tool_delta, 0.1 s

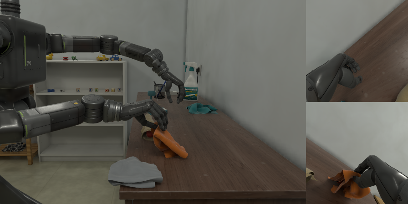R 31 218 758, 72 69 4, 69 -72 5, 0, tips 14 39 123, 21 52 126, 4 52 125, -12 47 122, -27 49 109. L 104 204 1134, -1 100 -5, -100 0 7, 18, tips 15 -30 124, 21 -64 125, 4 -64 125, -12 -64 121, -28 -65 109. Base. Camera 1108, 0 18 98, 100 -1 0

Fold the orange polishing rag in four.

R501484497496500500500t503517493i499487495m501495498r500500500l500501500 L500500500500500500501t500501500i500500500m500500500r500500500l500500500
